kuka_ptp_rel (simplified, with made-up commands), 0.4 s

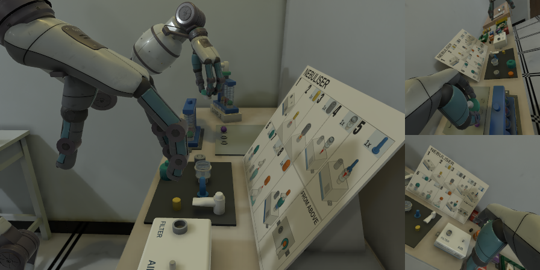R joints 62 56 -31 128 -134 91 -132, 640 -267 1027, 0 0 -100, 100 0 0, 119, tips 21 -14 152, 30 130 154, 6 130 155. L joints 52 32 2 102 61 -100 -35, 705 354 976, 1 1 -100, -62 78 0, 34, tips 22 -31 153, 30 -85 155, 6 -86 154. Torso joints 472. Base. Camera 774 -576 1187, -8 92 -38, 100 8 -2

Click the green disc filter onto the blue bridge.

R: PTP_REL {A1 0.08, A2 -0.02, A3 0.03, A4 -0.18, A5 0.07, A6 -0.06, A7 -0.12}
L: PTP_REL {A1 -4.15, A2 6.45, A3 -2.38, A4 6.85, A5 8.06, A6 3.30, A7 2.98}
L: GRIP(19.5)
